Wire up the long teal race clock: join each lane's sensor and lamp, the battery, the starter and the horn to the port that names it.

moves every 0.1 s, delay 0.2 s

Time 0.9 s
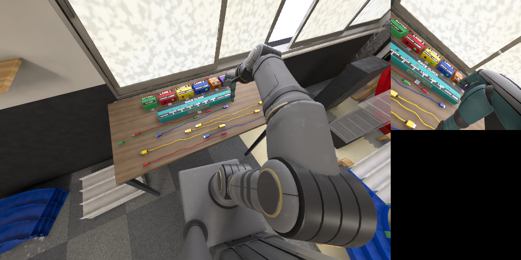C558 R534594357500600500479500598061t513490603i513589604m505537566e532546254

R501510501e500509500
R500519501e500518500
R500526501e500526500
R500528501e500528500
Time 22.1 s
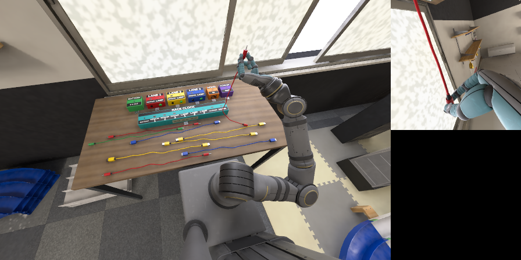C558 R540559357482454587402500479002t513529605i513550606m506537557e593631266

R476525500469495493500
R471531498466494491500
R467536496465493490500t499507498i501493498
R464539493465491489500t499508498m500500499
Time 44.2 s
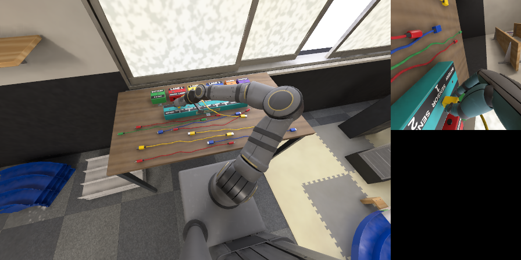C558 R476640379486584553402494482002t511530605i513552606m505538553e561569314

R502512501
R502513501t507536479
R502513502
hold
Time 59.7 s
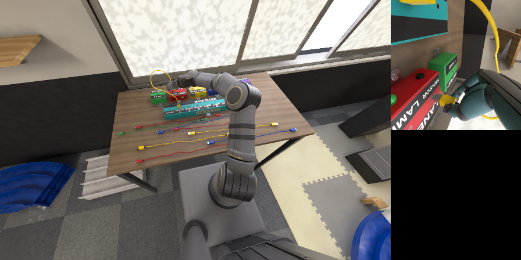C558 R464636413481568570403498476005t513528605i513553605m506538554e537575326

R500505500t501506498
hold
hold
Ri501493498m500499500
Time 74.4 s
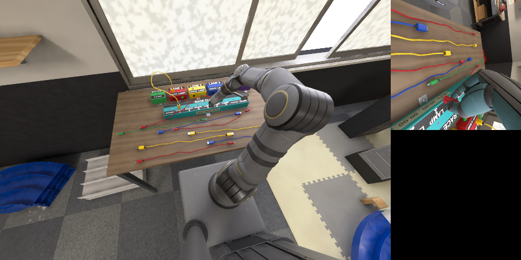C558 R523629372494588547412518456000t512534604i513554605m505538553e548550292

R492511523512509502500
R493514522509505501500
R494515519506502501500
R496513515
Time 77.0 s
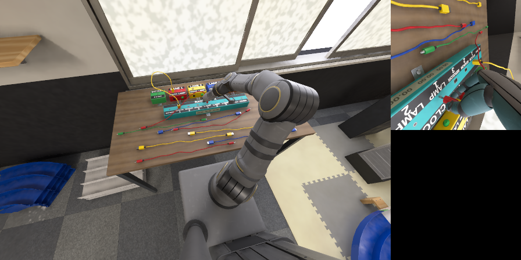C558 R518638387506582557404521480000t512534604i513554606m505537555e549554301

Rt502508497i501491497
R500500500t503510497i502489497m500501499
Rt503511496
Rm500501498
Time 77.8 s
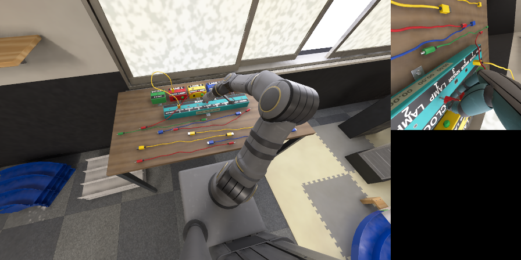C558 R518638387506582557404521480000t512535604i513554606m505538553e549554301

R501501500t502505499i501494499m500499501
Rm500499502
R501502499i501494498
R501503500t501507498i501492498
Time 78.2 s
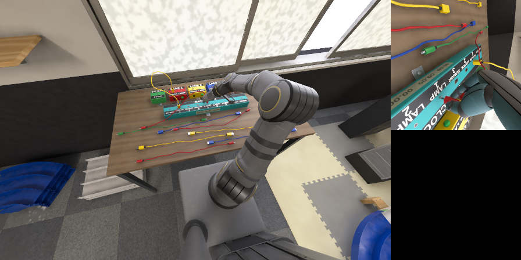C558 R518638387506582557404521480000t512534604i513554606m505538553e549554301

Rt501508497i501491497
Rt501509496i501490497m500501499
Rt503510496i502489497
Rt503512496i502488497
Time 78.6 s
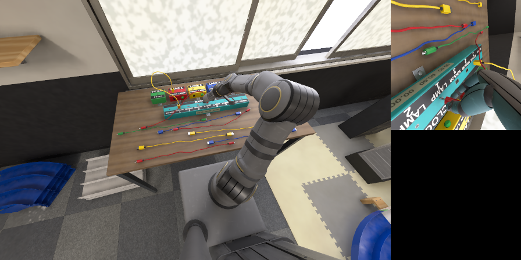C558 R518638387506582558404521480000t512534604i513554605m505537554e549554301

Rt503512496m500500499
Ri502487496
R500499500
R500497501
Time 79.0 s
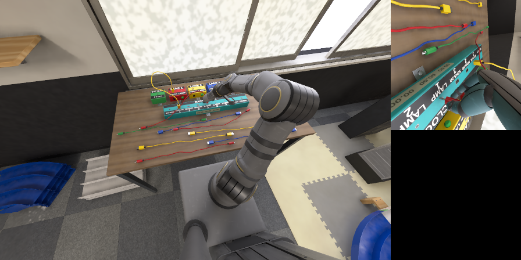C558 R518638387506582558404521480000t512535604i513554606m505538553e549554301

R500497501497501501500
R500498502494501502500t502510496i502489497
R500501502t501506498i501493498
R501503501t501505498i501494498m500500501
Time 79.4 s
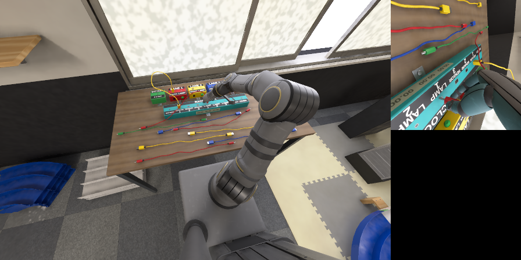C558 R518638387506582557404521480000t513534604i513554605m505538553e549554301

R500504500m500500502
R500505500
Rt501507498
Rt502508498i501492499
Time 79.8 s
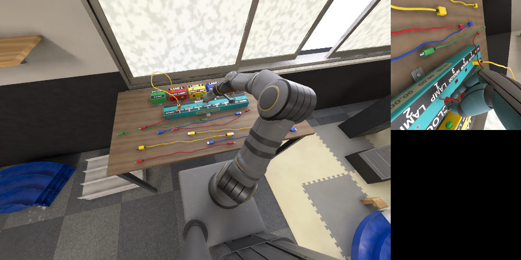C558 R518638387505585553404518480000t512534604i513554605m505538554e549555302

R501502500t502506498i500494499
Rt503507498i501492498
Rt503507498i501492498m500500499
Rt501505498i501495498
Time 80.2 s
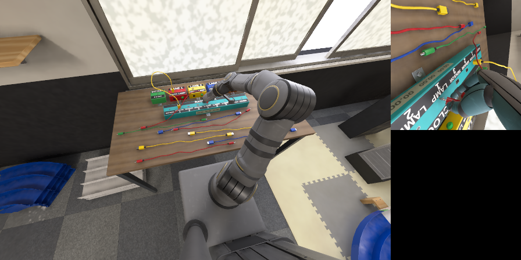C558 R518639387505585553404519480000t512535604i513553606m505538555e550555303

Rt499496502i499502501m500499508
Rt499498502i500499501
hold
Ri501496500
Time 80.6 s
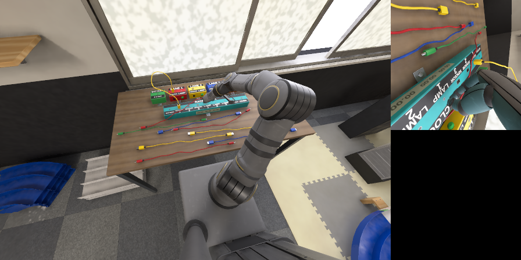C558 R518640387505585553404518480000t513539603i514549604m506537556e550555303

Ri500495500
Ri500495500
R500497499t500493500i500502500
R501491497499500500500t500488499i499508499
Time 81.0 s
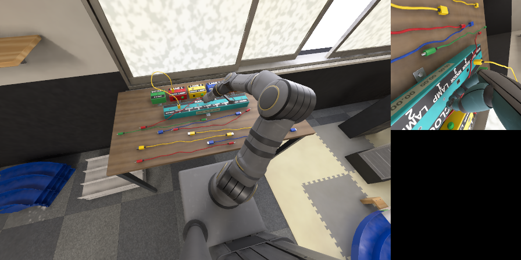C558 R518640387505585553404518480000t513536605i514547606m505537562e550555303

R502483492498500500500t500485499i499513499
R504473486496501500500
R505465479493501501500
R507458474488502501500
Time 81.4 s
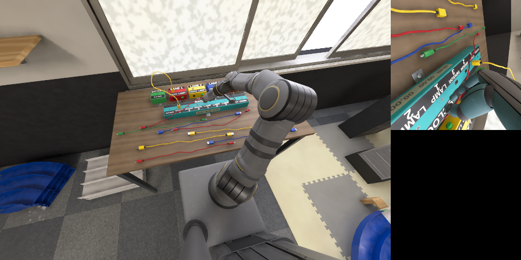C558 R518637386505585552404518480006t513526604i513553605m506537562e549554301

R507454471482502502500
R508451471477503502500
R507451472472503503500
R507452473470503503500
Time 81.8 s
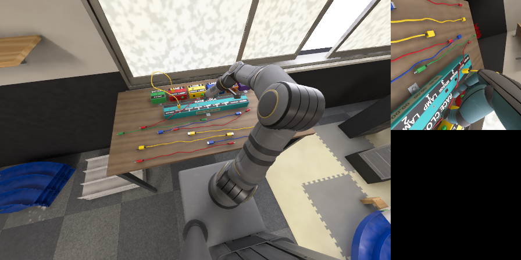C558 R520624378505591542403515480015t512520604i513559605m506537562e544549293

R508457474469502502500
R507464477472501502500
R506474482478500501500
R504485490487500501500
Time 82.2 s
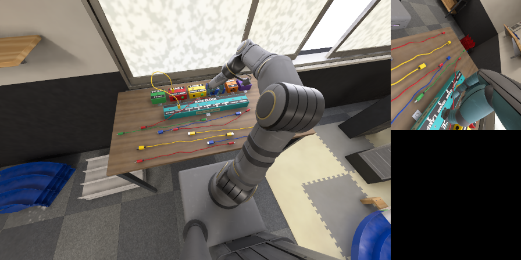C558 R522608367503599511402505480016t512520604i513559605m506537562e543549293

hold
hold
hold
hold
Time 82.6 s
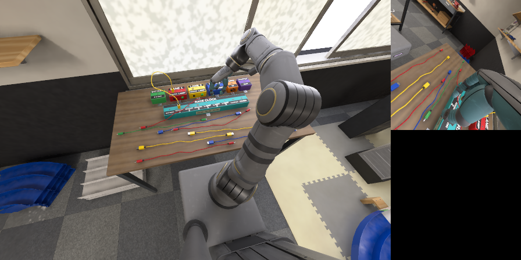C558 R524602362502600492402500480016t512520604i513559605m506537562e545550296

hold
hold
R499500501
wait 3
R491505493496506500500
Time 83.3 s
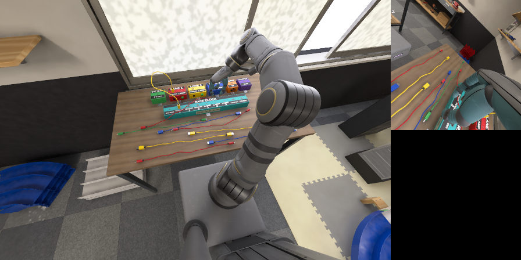C558 R523602362502600492402500480016t512520604i513559605m506537562e545551296

R480512485492513499500
R466519476488521499500
R458524471485526499500
R453527470483529501500
R451529471482530502500
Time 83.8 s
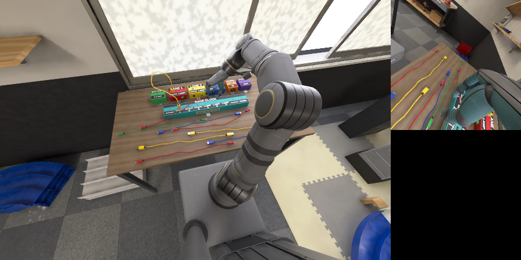C558 R518605358501599484400500492016t512520604i513559605m506537562e542549293

R451529475482530504500
R450529479483530506500
R449529485483531507500
R448529490484531509500
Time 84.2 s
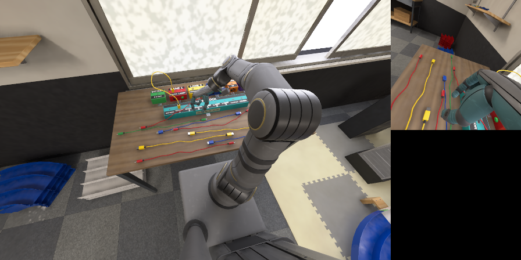C558 R501614347491593466403500526016t512520604i513559605m506537562e536546286

R447529496485531510500
R446529502486531512500
R444529508487531513500
R444529512489530514500e512512536
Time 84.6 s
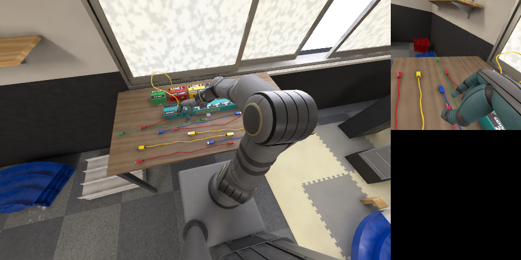C558 R483624342468584456419500558016t512520604i513559605m506537562e534545285

R445528516491529514500
R448527517492528514500
R450527518493527513500
R452528519494525513500
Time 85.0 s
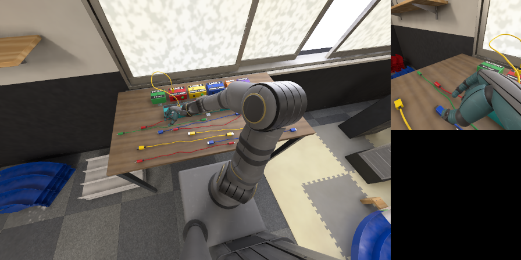C558 R462634346441570460444499583016t512520604i513559605m506537562e537549296

R459526518496522511500
R467522516498518509500
R480514512499512505500
hold
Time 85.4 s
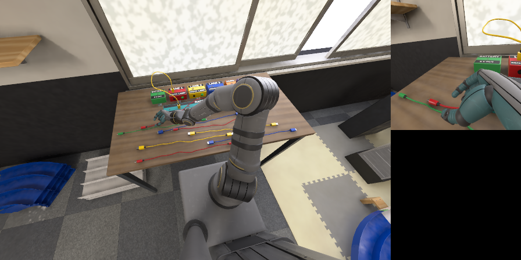C558 R445642352421556475470501595016t512520604i513559605m506537562e534558311

R497501504501503501500
hold
hold
hold
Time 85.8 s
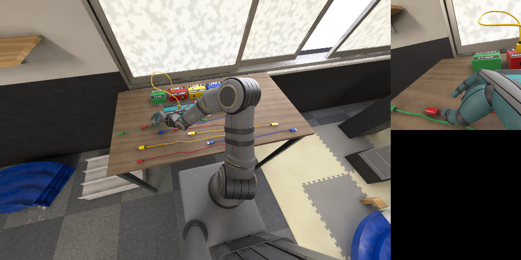C558 R440646355417553482480501598016t512520604i513559605m506537562e528561315

hold
hold
R501499501
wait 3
R491505499t500504500i500496500
R481511497500499500500t500503500i500497500
R474515496500498500500t501507499i501493499m500500498
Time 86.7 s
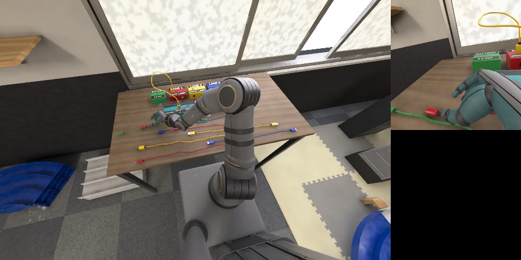C558 R440646355417553483480500598016t512520604i513559605m506537562e527561315

R474514496500498500500t500499500i500499500m499500500
R477512497t500504499i500496499
R480510497500499500500t500499501i500501501m500500501
R486507501t500502500i500498500
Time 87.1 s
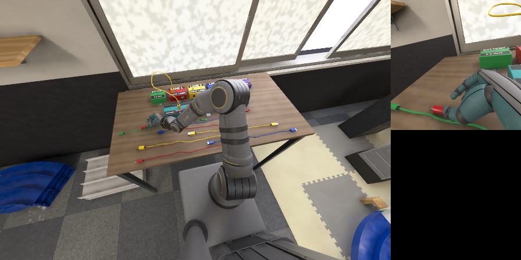C558 R433650354417553482479500598008t513524604i513554605m505537561e522565318

R493504505t500499501i500501501
R497502508
R499501508
R499504504e502506505
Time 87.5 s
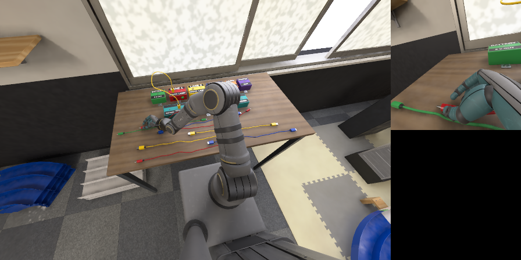C558 R427653354417553481478500597008t513525604i513553605m505537562e518569320

R500507500
R501507498
hold
hold
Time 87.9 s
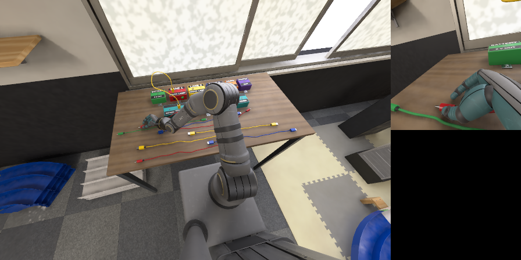C558 R427654356417553481478500597010t514523605i513554606m505537562e518570322

Rt499504500i500496500
Rt499506500i500493500
Rt499506500
Rt499506499i500492499
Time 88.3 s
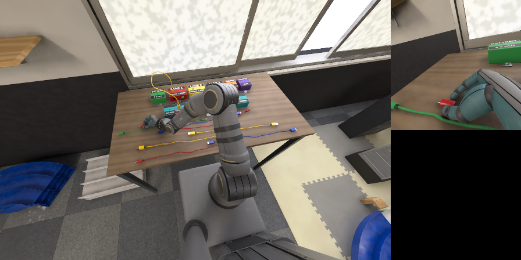C558 R427655355417552481478500597009t514524605i513554606m505537562e518571322

Rt499503499
Rt500508497i502489496m500500499
Rt501514495i503484494m500500497
Rt501516494i503484493
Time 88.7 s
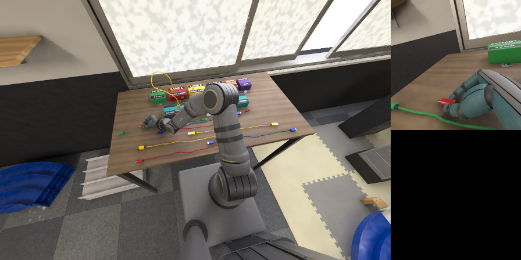C558 R427655355417552481478500598003t513528605i513550607m505537562e518571322

R500498500t500515495m500500497
R500488500m500500497
R500476501t499512496i500486495
R501466501t501508498i499491497m500500497
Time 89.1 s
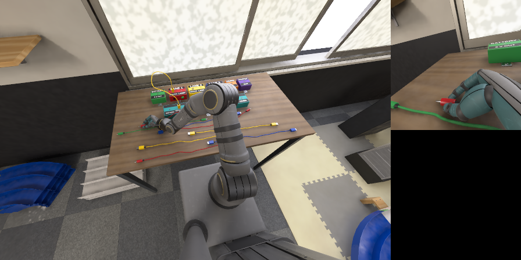C558 R427655355417553481478500597001t514529604i515549606m505537559e518571322

R501465500t502507498i500492498
R501475500m500500498
R501487500
Ri501492497
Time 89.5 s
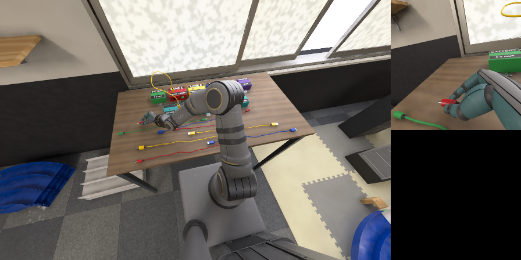C558 R427646355417553481478500598002t513528605i513549606m505537556e520565317

hold
hold
hold
R511490496499499504500
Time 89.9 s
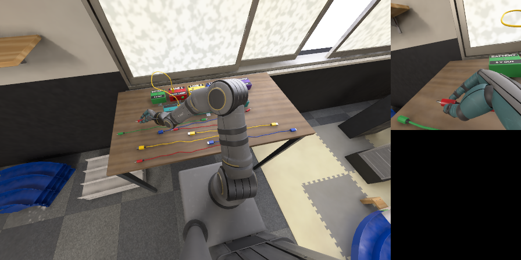C558 R427643355417553481478500597002t513528605i513549606m505537555e521563315

R524480491498497508500t501507498i501493498e530492497
R540468487497496513500i501494498m500500501e547487491
R550460486496494517500i501493498
R556454489495493519500t501508498i501492498
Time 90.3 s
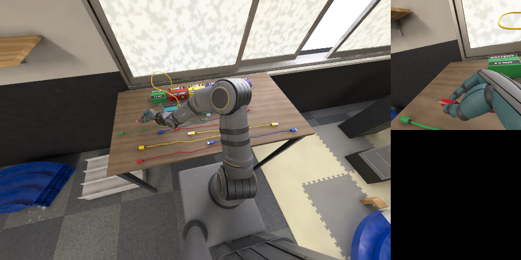C558 R430640354416550480477500597003t513528605i513549606m505537555e524561315

R559452492494492520500t501509497i502491497m500500499
R560452495493492520500i502490497
R560453497492492520500t501510497i502489496m500501498
R561453498492492520500
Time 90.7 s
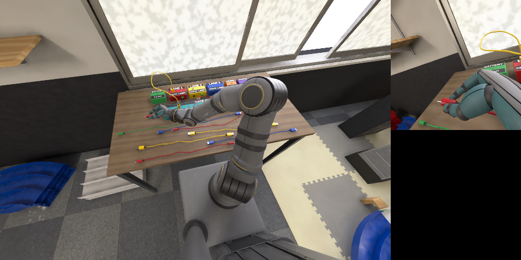C558 R447625350409531473471499596002t514528605i513549606m505537555e541556308

R561453498492492520500
R562452496491492520500m500500499
R561452495491492520500i501490497
R560451495491492520500
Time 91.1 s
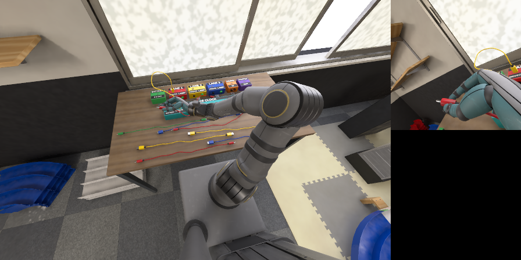C558 R467608349407507464464500593003t514528605i514549606m505538554e548551296

R558450498491492520500
R555449505490492520500
R553449513489491520500
R550449522489492520500
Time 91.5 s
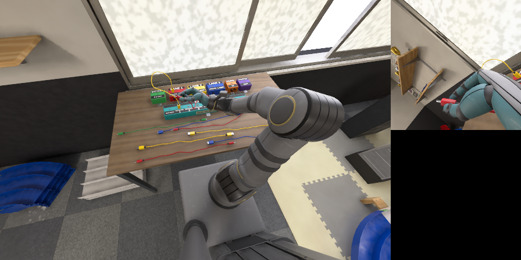C558 R487591347412483457456500590003t514528605i513549606m505538553e548548288

R548450530489492520500e531515510
R545452538489493519500
R543454545489493518500
R540456550489494516500
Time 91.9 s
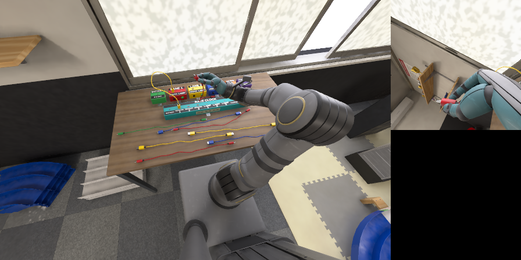C558 R505573353422459453448500585003t514528605i513549606m505538553e554550288

R537458553489494515500
R535459554489495515500
R533461554489495514500
R531463553489496514500
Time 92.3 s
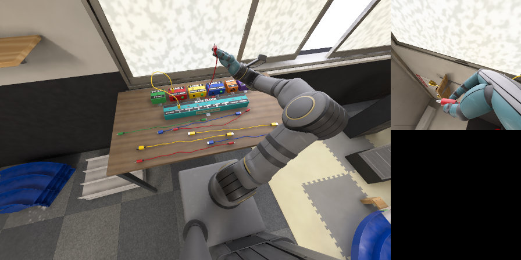C558 R519557368436439453441500581003t514528605i513549606m505538553e564559296

R528466550489496512500
R525468543491497511500
R521469535492497509500
R517468524494498507500
